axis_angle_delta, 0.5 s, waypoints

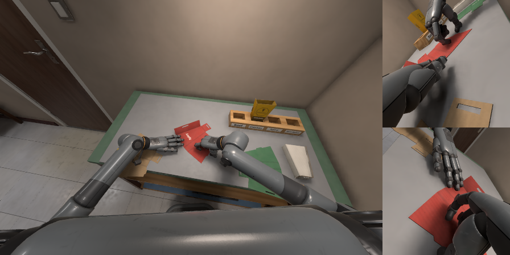R 412 -93 9, 3 3 -100, 59 80 4, 29, tips 17 15 108, 27 77 109, 6 44 75, -13 40 67. L 440 119 -22, 8 -18 -98, -33 92 -20, 28, tips 59 -103 74, 33 -142 97, 6 -153 101, -22 -145 97. Base. Camera 119 -4 632, 59 -2 -81, -4 -100 0

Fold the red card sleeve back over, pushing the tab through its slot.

right position: 0.8 0.9 -0.5; rotation: 0.88 0.06 -0.48 0.3; gripper: 2.7; thumb: 0.0 0.1 0.0; index: 0.0 0.0 0.0; middle: 0.0 0.0 0.0; ring: 0.0 0.0 0.0
left position: -0.1 0.3 -0.9; rotation: 0.83 0.55 -0.09 2.9; gripper: 1.3; thumb: 0.0 0.0 0.0; index: 0.0 0.1 0.1; middle: 0.0 1.6 1.5; ring: 0.0 0.1 0.1
base: 0.0 0.0 0.0
